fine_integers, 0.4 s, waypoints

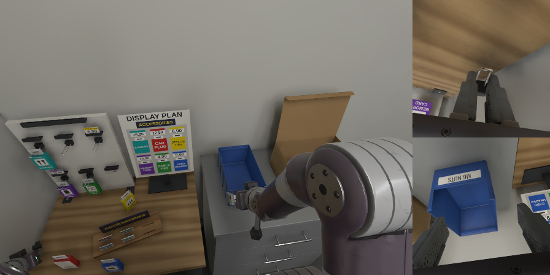R 370 -187 1049, 61 0 -79, 0 100 0, 94. L 382 606 784, 60 22 -77, -35 94 -1, 16. Base. Camera 23 -9 1651, 73 -11 -68, -14 -99 0
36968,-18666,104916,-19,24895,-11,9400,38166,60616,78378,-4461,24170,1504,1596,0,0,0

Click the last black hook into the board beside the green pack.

36983,-18718,104900,-20,24906,-1,9400,47789,49738,84406,-2471,24524,746,0,-4,-3,3
